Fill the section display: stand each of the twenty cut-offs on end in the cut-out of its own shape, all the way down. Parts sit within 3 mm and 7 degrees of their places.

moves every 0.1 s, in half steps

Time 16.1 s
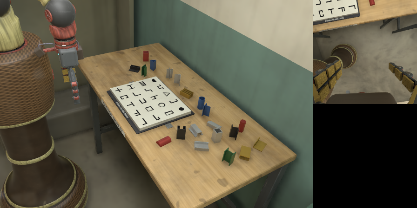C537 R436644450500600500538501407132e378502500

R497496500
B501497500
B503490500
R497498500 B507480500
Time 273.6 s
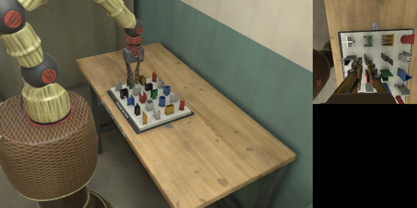C537 R481692547500600500587500549015e427552489

R500390497
R500408497499500502540
R501432498499500502540
R501458498499500502540
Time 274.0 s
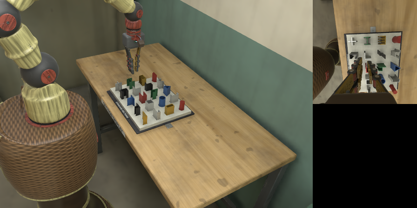C537 R481673547500600501587500549015e421545483

R498480499499500502540
R497492498500500500540
R498496499500500500540
R500496497500500500538
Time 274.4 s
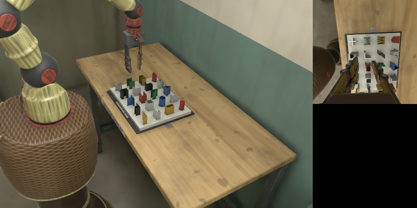C537 R481672547499600500587501549045e421545482

hold
hold
R498498496
hold
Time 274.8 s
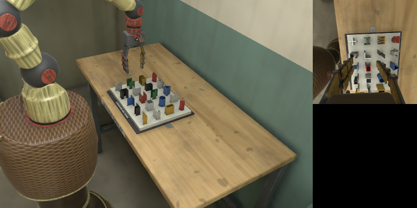C537 R481672547499600500587501549070e421545482

hold
hold
hold
hold
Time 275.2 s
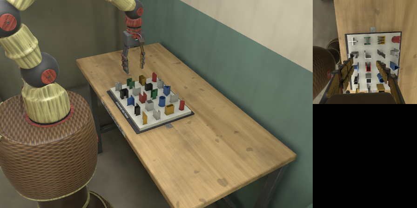C537 R481672547499600500587501549070e421545482

hold
hold
hold
hold
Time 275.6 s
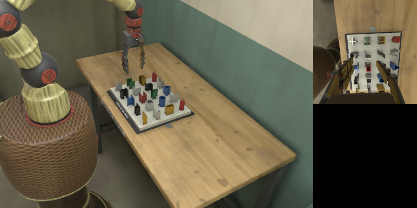C537 R481672547499600500587501549070e421545482

done
